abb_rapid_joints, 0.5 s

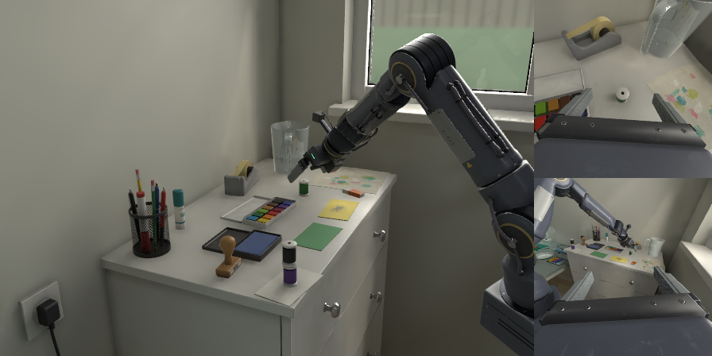R joints 4 -17 -9 140 73 60 43, 322 -99 232, 46 87 -16, 88 -43 20, 110. L joints 13 32 2 90 105 -21 64, 648 377 71, 67 24 -70, 34 -94 0, 110. Torso joints 541. Camera -562 899 514, 90 -30 -33, -32 -95 -2
T_ROB_R: MoveAbsJ [4.3,-16.7,-9.2,140.4,73.2,60.0,42.7], vmax, fine, tool0;
T_ROB_R: g_MoveTo 110.0;
T_ROB_L: MoveAbsJ [12.8,32.0,2.4,89.5,105.5,-20.8,63.7], vmax, fine, tool0;
T_ROB_L: g_MoveTo 110.0;
Set_torso [540.5];

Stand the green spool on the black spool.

T_ROB_L: MoveAbsJ [12.8,37.4,0.1,85.9,101.9,-18.2,67.4], vmax, fine, tool0;
